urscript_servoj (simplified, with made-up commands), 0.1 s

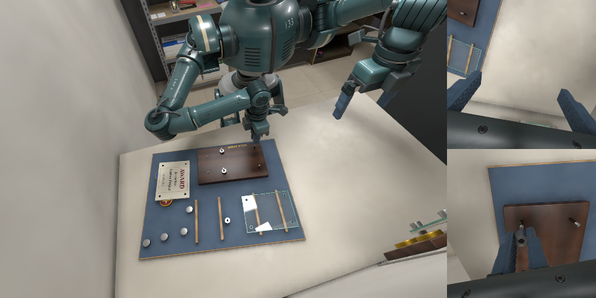R joints 69 39 -75 130 -102 101 -3, 321 -115 92, 0 0 -100, 100 0 0, 16. L joints 123 20 -102 78 -60 97 -124, 483 81 325, 0 0 -100, 0 100 0, 110. Torso joints 357. Base. Camera 756 -308 685, -58 9 -81, 26 96 -8
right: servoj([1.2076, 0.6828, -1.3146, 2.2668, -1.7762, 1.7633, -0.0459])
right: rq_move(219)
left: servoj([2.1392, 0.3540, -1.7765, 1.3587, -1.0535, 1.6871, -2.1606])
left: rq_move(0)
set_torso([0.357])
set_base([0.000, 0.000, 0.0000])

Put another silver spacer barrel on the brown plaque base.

right: servoj([1.1995, 0.6846, -1.3210, 2.2653, -1.7888, 1.7564, -0.0494])
right: rq_move(255)
set_base([0.000, 0.000, 0.0001])
